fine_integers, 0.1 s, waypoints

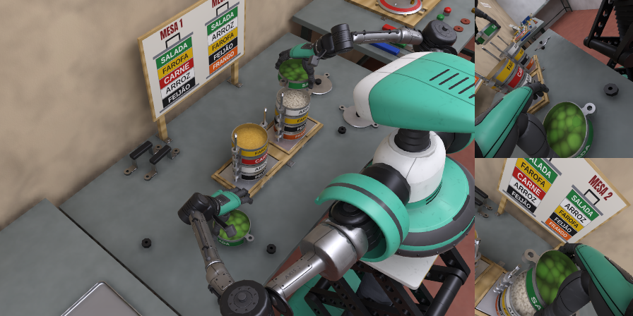R 487 -189 260, 8 -1 -100, 100 0 8, 96, tips 16 -10 122, 21 113 119, 4 110 123, -13 107 121, -28 105 101. L 380 241 67, 0 -10 -100, 0 100 -10, 96, tips 15 31 112, 21 -124 112, 4 -124 114, -13 -125 110, -29 -118 91. Base. Camera -93 790 1201, 41 -50 -76, -77 -64 0
48715,-18949,26047,21721,21775,804,9600,1584,-1010,12227,2128,11257,11932,392,10971,12323,-1280,10744,12107,-2822,10541,10094,38025,24145,6709,-74,-31333,1561,9600,1527,3092,11225,2124,-12362,11237,351,-12426,11365,-1283,-12456,10982,-2878,-11840,9097,0,0,0

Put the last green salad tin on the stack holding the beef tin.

48715,-18949,25647,21817,21762,755,9133,1308,-222,12360,2014,10848,12136,466,10228,12418,-1239,10135,12280,-2827,10543,10092,37896,24298,6109,-74,-31331,1560,9600,1507,3159,11141,2135,-12464,11118,351,-12465,11307,-1248,-12386,11047,-2946,-12044,8863,16,-47,-2
